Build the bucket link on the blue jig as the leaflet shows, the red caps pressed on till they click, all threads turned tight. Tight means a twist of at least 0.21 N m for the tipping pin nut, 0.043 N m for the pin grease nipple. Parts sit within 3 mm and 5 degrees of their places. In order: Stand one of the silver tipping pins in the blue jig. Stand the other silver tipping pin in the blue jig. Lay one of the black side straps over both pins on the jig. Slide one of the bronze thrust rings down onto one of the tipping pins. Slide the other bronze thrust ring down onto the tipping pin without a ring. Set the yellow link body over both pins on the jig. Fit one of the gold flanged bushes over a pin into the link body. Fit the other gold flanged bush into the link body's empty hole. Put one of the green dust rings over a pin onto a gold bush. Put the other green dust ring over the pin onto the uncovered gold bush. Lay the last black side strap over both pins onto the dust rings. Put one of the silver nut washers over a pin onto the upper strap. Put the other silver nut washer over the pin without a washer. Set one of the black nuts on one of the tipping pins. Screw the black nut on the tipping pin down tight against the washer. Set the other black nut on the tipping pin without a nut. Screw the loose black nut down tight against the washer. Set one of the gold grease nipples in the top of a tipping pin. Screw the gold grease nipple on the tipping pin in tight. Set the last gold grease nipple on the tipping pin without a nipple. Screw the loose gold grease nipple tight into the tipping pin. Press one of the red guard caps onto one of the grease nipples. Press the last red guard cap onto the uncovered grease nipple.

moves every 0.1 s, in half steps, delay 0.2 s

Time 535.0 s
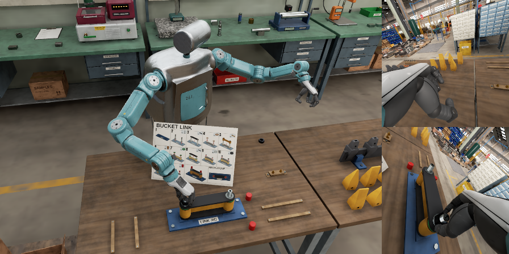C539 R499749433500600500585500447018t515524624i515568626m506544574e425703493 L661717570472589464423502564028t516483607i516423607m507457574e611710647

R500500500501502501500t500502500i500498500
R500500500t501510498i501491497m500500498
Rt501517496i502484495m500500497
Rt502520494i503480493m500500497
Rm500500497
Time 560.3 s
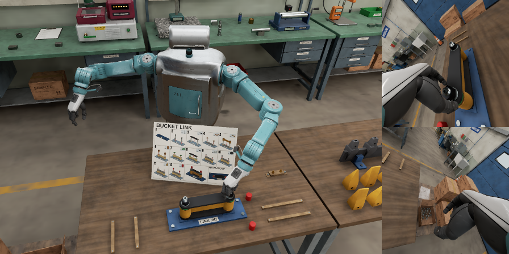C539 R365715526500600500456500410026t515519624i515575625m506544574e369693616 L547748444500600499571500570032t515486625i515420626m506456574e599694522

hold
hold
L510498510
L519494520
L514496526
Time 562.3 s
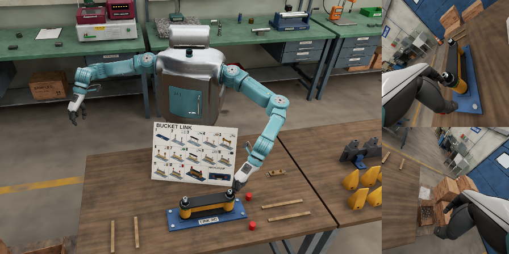C539 R365714526500600500456500410026t515519624i515575625m506544574e369692616 L558748448500600500571500570029t515486625i515426625m506456574e607692528

L472502485
L469500494i500493500
L469500502
L471500511
L478500518i502502501
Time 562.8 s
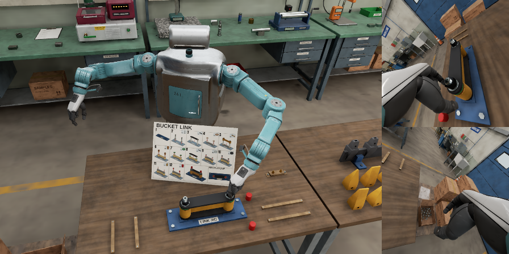C539 R365714526500600500456500410026t515519624i515575625m506544574e369692616 L552748445500600500571500570034t515486625i513416625m506456574e603693524

L487500524i501504501e514490509
L495500527i501504500
L502500528i501506500
L512502527i501507500
L521502522i500508500
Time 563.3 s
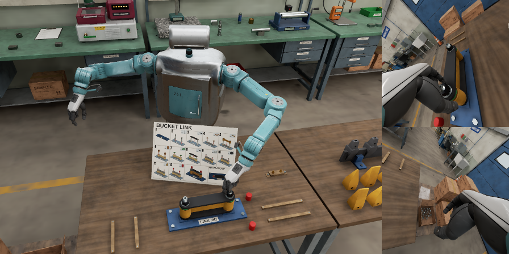C539 R365715526500600500456500410026t515519624i515575625m506544574e369693616 L549748451500600499571501570035t515486625i515416626m506456574e606692527

L527502513i500508499
L531500506
L533500496i499504499
L530500488i499500500
L522502479i499498500
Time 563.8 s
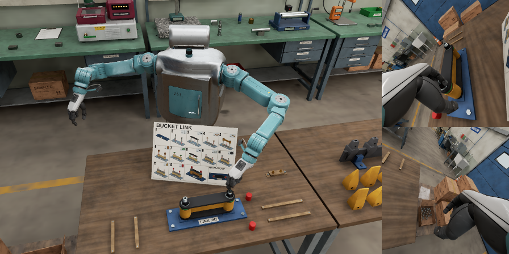C539 R365714527500600500456500410026t515519624i515575625m506544574e369693616 L555748454500600499572500570030t515486625i516426625m506456574e610691531

L513500476i499496500
L505500473
L496500473i499494501
L488502473i499492501
L478502477i500492501
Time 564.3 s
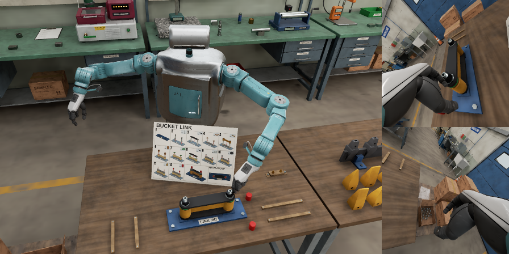C539 R365714527500600500456500410026t515519624i515575625m506544574e369693616 L558748449500600500571500570029t515486625i515426625m506456574e607692528

L471500484i500492501
L468500492i501494500
L469500502
L471500511
L478500521i501502500
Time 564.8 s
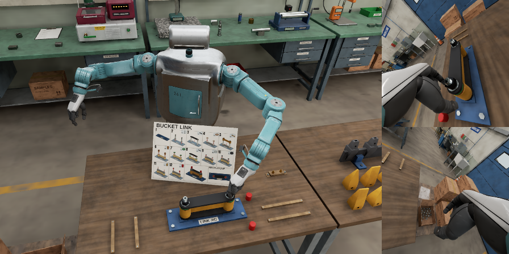C539 R365715526500600500456500410026t515519624i515575625m506544574e369693616 L552748445500600500571500570035t515486625i514416626m506456574e603693524

L485500522i500503500
L493502515i500504500
Li500506500
Li500507500
hold
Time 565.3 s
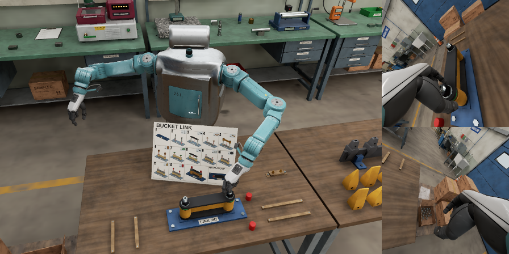C539 R365715526500600500456500410026t515519624i515575625m506544574e369693616 L548748449500600499571500570034t515486625i515417625m506456574e604693525

Li500506500
L506500506
L507500516i500506500
L511500523i500506499
L519502523
L525502518
